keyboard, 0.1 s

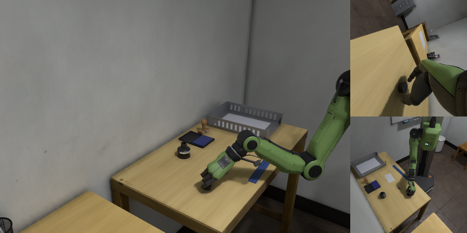R 122 709 1006, -42 83 37, -65 0 -76, 25, tips 15 19 125, 15 75 125, 6 43 74, -10 40 66. Camera 735, 0 40 92, 100 0 0

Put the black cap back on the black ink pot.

> f3
